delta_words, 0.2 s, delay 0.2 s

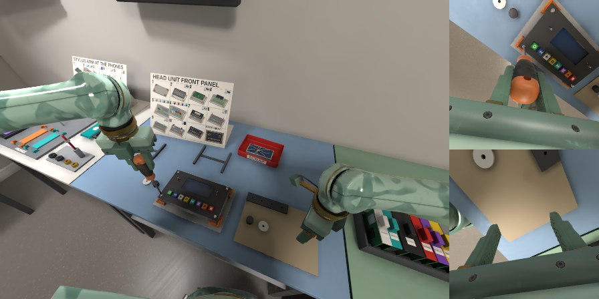R 232 476 156, 1 100 -1, 64 1 77, 73. L -227 357 280, 1 100 0, 100 -1 8, 31. Base. Camera 573, 0 72 69, 100 0 0

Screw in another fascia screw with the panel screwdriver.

R right 0 L right 1 away 1 ccw 54 close 31 B500500500
